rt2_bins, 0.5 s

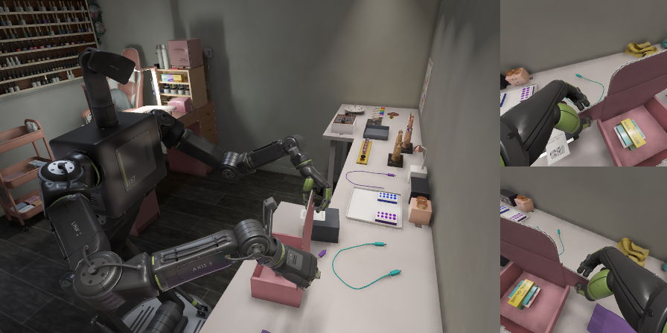R 637 -138 183, -9 46 -88, 100 4 -8, 17, tips 15 31 124, 24 63 125, 6 63 125, -10 40 66, -21 39 60. L 637 144 184, -9 -46 -88, -100 4 8, 18, tips 15 -31 124, 24 -64 125, 6 -63 125, -10 -40 66, -22 -39 59. Base. Camera 713 -700 774, -29 84 -46, 95 30 -5

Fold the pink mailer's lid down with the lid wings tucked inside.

0 128 128 127 128 128 128 240 128 131 128 128 125 128 128 124 128 128 129 128 128 128 128 128 128 127 128 128 128 248 128 124 128 128 133 128 128 133 128 128 128 128 129 128 129 128 128 128
